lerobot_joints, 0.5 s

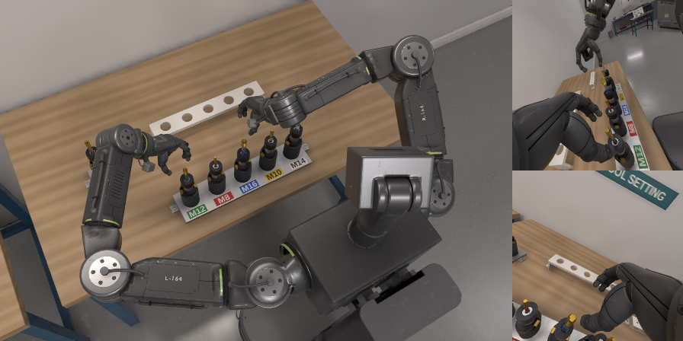R joints 120 22 -107 116 72 -68 112, 482 29 279, 3 26 -97, 99 -12 0, 47, tips 13 9 104, 20 69 106, 5 70 105, -9 34 53, -18 32 49. L joints 104 66 -99 97 132 -74 -38, 463 242 262, -27 -11 -96, -35 94 0, 47, tips 13 -9 104, 20 -69 105, 5 -69 105, -8 -34 55, -18 -33 49. Torso joints 766. Base. Camera -79 367 1284, 38 -26 -89, -48 -87 5
{"right_j1.pos": 119.7, "right_j2.pos": 22.0, "right_j3.pos": -107.0, "right_j4.pos": 115.6, "right_j5.pos": 71.9, "right_j6.pos": -68.0, "right_j7.pos": 111.9, "right_grip.pos": 59, "right_thumb_x.pos": 12.6, "right_thumb_y.pos": 9.4, "right_thumb_z.pos": 104.4, "right_index_x.pos": 19.9, "right_index_y.pos": 69.0, "right_index_z.pos": 105.6, "right_middle_x.pos": 5.1, "right_middle_y.pos": 69.5, "right_middle_z.pos": 105.0, "right_ring_x.pos": -8.6, "right_ring_y.pos": 34.0, "right_ring_z.pos": 53.5, "right_little_x.pos": -17.9, "right_little_y.pos": 32.4, "right_little_z.pos": 48.9, "left_j1.pos": 103.9, "left_j2.pos": 65.5, "left_j3.pos": -98.6, "left_j4.pos": 96.5, "left_j5.pos": 131.7, "left_j6.pos": -73.6, "left_j7.pos": -37.5, "left_grip.pos": 58, "left_thumb_x.pos": 12.7, "left_thumb_y.pos": -9.1, "left_thumb_z.pos": 104.1, "left_index_x.pos": 19.8, "left_index_y.pos": -68.7, "left_index_z.pos": 105.2, "left_middle_x.pos": 5.0, "left_middle_y.pos": -68.8, "left_middle_z.pos": 105.1, "left_ring_x.pos": -8.3, "left_ring_y.pos": -33.7, "left_ring_z.pos": 55.1, "left_little_x.pos": -18.2, "left_little_y.pos": -33.3, "left_little_z.pos": 48.8, "t1.pos": 765.8, "forward.pos": 0.0, "left.pos": 0.0, "turn_left.pos": 0.0}

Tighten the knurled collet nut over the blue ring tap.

{"right_j1.pos": 125.9, "right_j2.pos": 20.0, "right_j3.pos": -115.8, "right_j4.pos": 99.1, "right_j5.pos": 83.8, "right_j6.pos": -68.2, "right_j7.pos": 86.3, "right_grip.pos": 58, "right_thumb_x.pos": 12.5, "right_thumb_y.pos": 9.5, "right_thumb_z.pos": 104.4, "right_index_x.pos": 19.3, "right_index_y.pos": 68.6, "right_index_z.pos": 105.6, "right_middle_x.pos": 5.7, "right_middle_y.pos": 70.2, "right_middle_z.pos": 105.4, "right_ring_x.pos": -8.6, "right_ring_y.pos": 34.0, "right_ring_z.pos": 54.7, "right_little_x.pos": -17.6, "right_little_y.pos": 32.5, "right_little_z.pos": 49.2, "left_j1.pos": 107.4, "left_j2.pos": 76.8, "left_j3.pos": -97.1, "left_j4.pos": 101.6, "left_j5.pos": 122.4, "left_j6.pos": -72.6, "left_j7.pos": -47.2, "left_grip.pos": 59, "left_thumb_x.pos": 12.8, "left_thumb_y.pos": -8.8, "left_thumb_z.pos": 104.1, "left_index_x.pos": 19.9, "left_index_y.pos": -69.7, "left_index_z.pos": 105.1, "left_middle_x.pos": 5.0, "left_middle_y.pos": -68.7, "left_middle_z.pos": 105.1, "left_ring_x.pos": -8.2, "left_ring_y.pos": -33.6, "left_ring_z.pos": 55.4, "left_little_x.pos": -17.9, "left_little_y.pos": -33.3, "left_little_z.pos": 48.5, "t1.pos": 766.4, "forward.pos": 0.0, "left.pos": -0.1, "turn_left.pos": 0.0}
